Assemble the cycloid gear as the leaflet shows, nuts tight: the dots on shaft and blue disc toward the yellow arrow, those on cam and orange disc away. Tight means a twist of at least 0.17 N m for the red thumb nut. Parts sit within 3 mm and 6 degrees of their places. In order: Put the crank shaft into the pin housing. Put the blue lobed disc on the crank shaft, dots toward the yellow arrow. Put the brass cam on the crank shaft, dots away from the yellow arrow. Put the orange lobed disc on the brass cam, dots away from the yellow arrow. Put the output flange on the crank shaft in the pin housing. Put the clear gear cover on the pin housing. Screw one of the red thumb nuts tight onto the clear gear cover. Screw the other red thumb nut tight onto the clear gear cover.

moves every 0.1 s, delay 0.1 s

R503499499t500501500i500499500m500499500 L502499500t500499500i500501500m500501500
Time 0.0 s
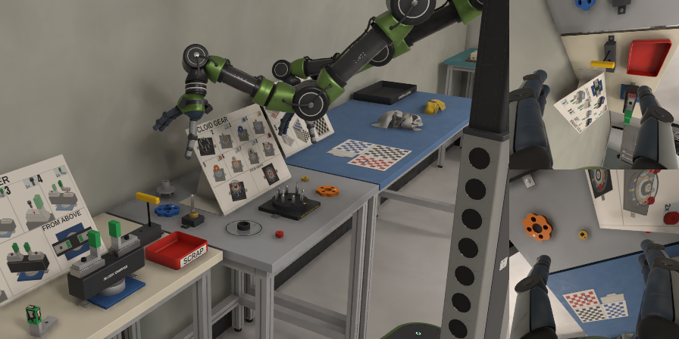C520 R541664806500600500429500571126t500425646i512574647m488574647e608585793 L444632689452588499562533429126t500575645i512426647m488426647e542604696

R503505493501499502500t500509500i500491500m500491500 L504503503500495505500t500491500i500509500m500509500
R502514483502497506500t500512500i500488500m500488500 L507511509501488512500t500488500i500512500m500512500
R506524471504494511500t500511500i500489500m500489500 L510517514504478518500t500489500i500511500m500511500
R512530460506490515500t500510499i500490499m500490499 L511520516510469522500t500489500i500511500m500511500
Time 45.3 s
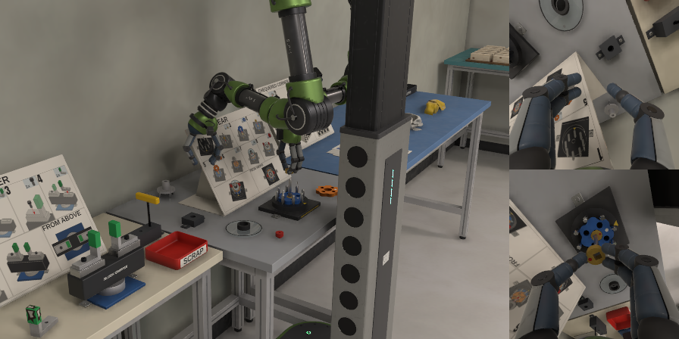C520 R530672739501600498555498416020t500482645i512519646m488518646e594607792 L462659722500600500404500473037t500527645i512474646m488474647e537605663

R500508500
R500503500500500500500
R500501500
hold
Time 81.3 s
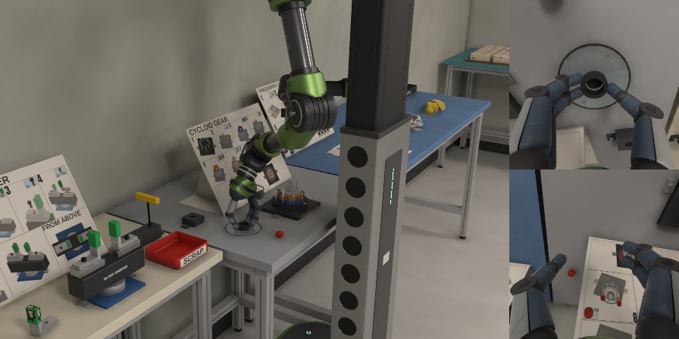C520 R537673804499600500468500405081t500450645i512549647m488548647e614603767 L493701697500600500423500436032t500526645i512476646m488478646e537598643

hold
Lt500493498i500507498
Lt500492498
Lm500506498
hold
L501492500500501500500i500508498
L501479500500503500500
L503468501500506500500t500491497
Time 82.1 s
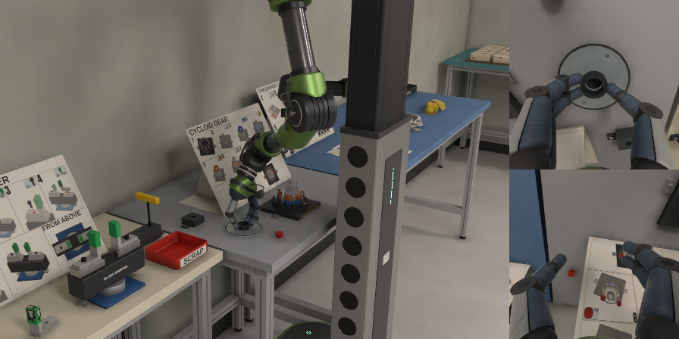C520 R537673804499600500468500405081t500450645i512549647m488548647e614603767 L493700698500600500423500436032t500526645i512476647m488478646e537598643

L507463503500508500500m500507498
L514465510500512500500t500490497i500509498
L522468521500517500500m500508498
L529470531500521500500
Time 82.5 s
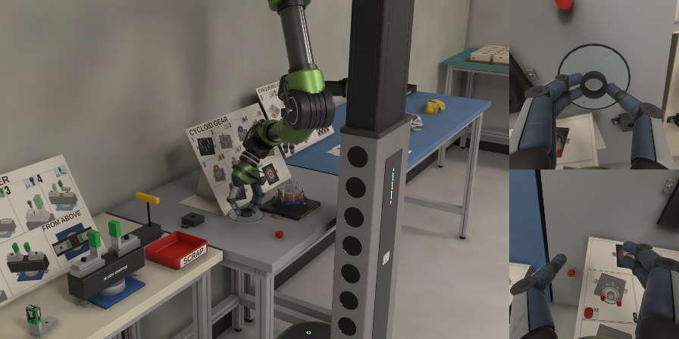C520 R537673804499600500468500405081t500450645i512549647m488548647e614603767 L496689699500600500417500444032t500525645i512476647m488478646e536595637

L537469542500527499500
L543467550500532499500
L548465556500537499500
L551464558500539499500
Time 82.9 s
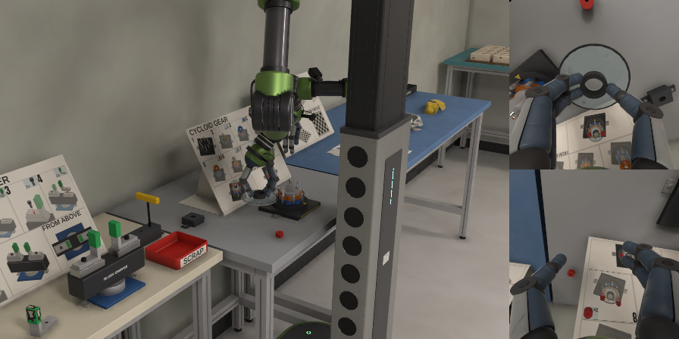C520 R536673804500600500468500405081t500450645i512549647m488548647e614603767 L507679712499600500404500471031t500525645i512476647m488478646e513596635

L552466559500537499500
L551470557500533500500
L544480549500526500500
L535493539500519500500
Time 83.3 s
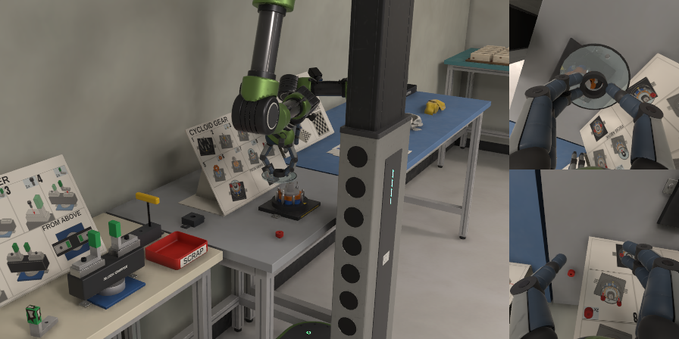C520 R537673804500600500468500405081t500450645i512549647m488548647e614603767 L523668731500600500401500511031t500525645i512476647m488478646e503602650

L522510525500511499500
L512523513500506499500
L505527505
L502524501
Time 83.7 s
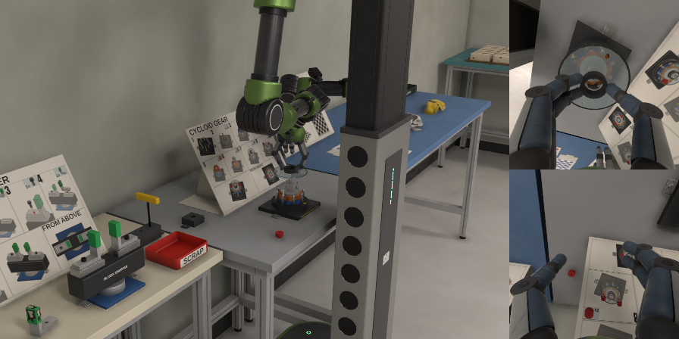C520 R537673804499600500468500405081t500450645i512549647m488548647e614603767 L531671739500600499403500524031t500525645i512476647m488478646e505606660

L501516500
L500509500
L500504500
hold
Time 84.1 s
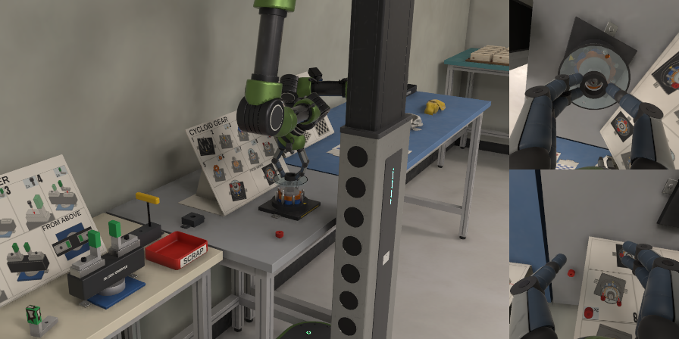C520 R537673804499600500468500405081t500450645i512549647m488548647e614603767 L531677739500600500403500525031t500525645i512476647m488478646e506606661

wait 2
L500501499499500500500
L499503500498500500500
L499504500
L500504500
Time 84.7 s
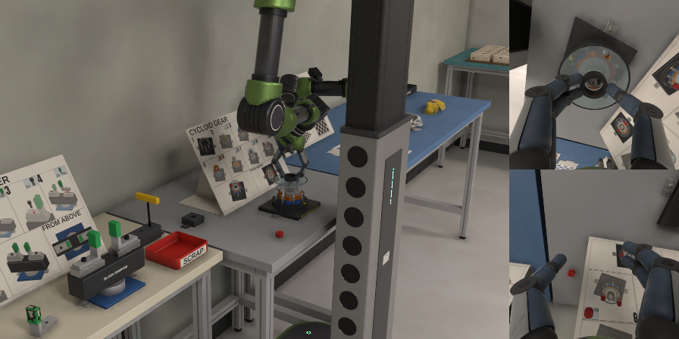C520 R537673804499600500468500405081t500450645i512549647m488548647e614603767 L531677739500600499403501525031t500525645i512476647m488478646e506606662

L500504499
L501504499
L500503500
L500503500
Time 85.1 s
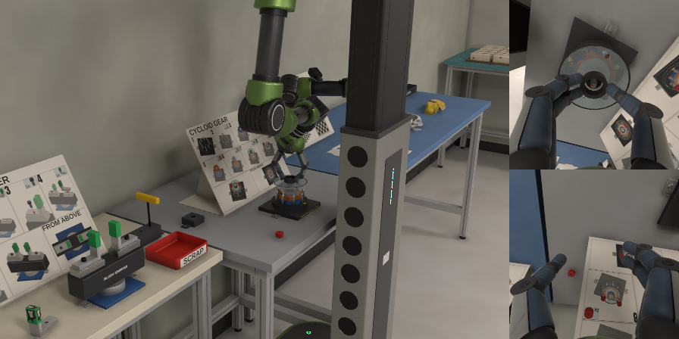C520 R537673804499600500468500405081t500450645i512549647m488548647e614603767 L531679739500600498403501525031t500525645i512476647m488478646e506606662

L500502500
hold
hold
hold
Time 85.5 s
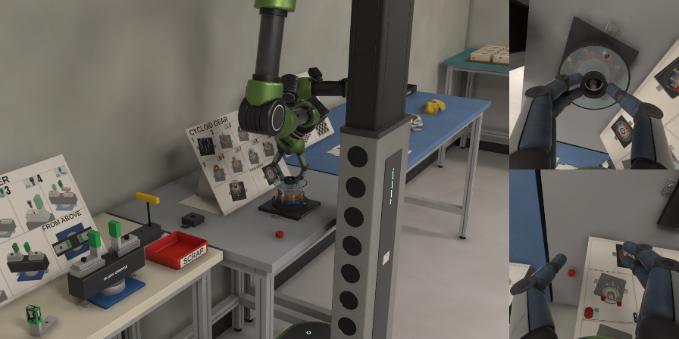C520 R537673804499600500468500405081t500450645i512549647m488548647e614603767 L531680739500600498403501525031t500525645i512476647m488478646e507606662

L501501499
L501503499499501500500
L501505499
L500505500
L500506500
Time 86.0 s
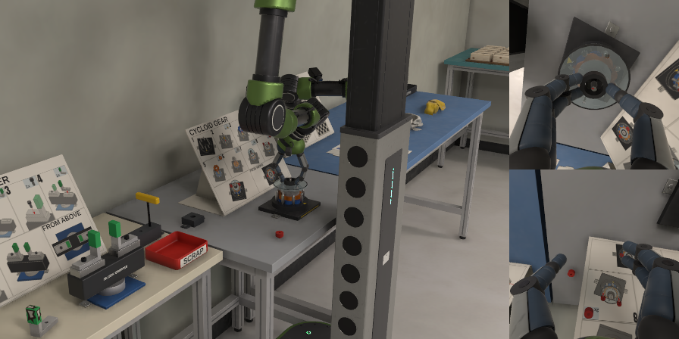C520 R537673804499600500468500405081t500450645i512549647m488548647e614603767 L531681739500600497403501526031t500525645i512476647m488478646e507606663

L500507500
L501509500
L501509499
L501507499
